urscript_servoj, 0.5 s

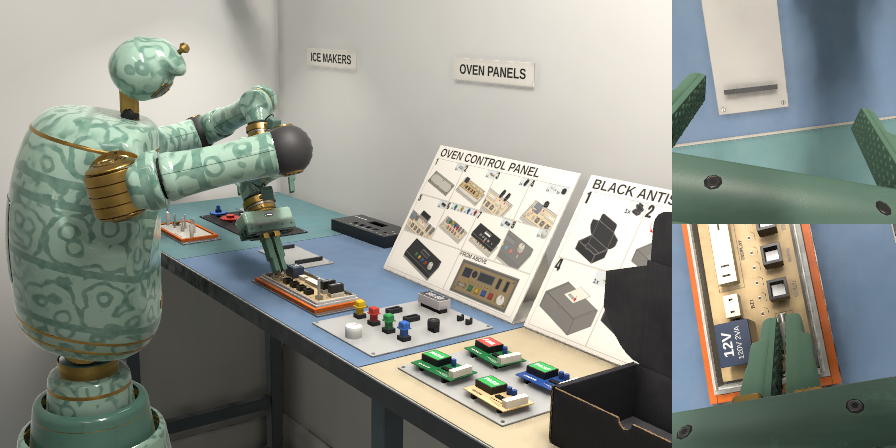R joints 116 6 -107 115 -137 132 126, 404 -86 42, 22 -53 -82, -92 -38 0, 5. L joints 98 65 -63 128 -101 103 -52, 405 192 152, 3 -41 -91, -100 -7 0, 110. Torso joints 227. Base. Camera 228 -1875 556, 16 96 -23, 99 -16 0
servoj([2.0299, 0.1024, -1.8705, 2.0145, -2.3834, 2.3113, 2.1911]) # right
rq_move(243) # right
servoj([1.7123, 1.1264, -1.1056, 2.2418, -1.7715, 1.7999, -0.9025]) # left
rq_move(1) # left
set_torso([0.227])
set_base([0.000, 0.000, 0.0000])

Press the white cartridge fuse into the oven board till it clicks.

servoj([1.9847, 0.0995, -1.9028, 2.0043, -2.4159, 2.2822, 2.2160]) # right
rq_move(255) # right
servoj([1.7121, 1.1238, -1.1078, 2.2362, -1.7728, 1.8006, -0.9061]) # left
set_base([0.000, 0.000, -0.0001])
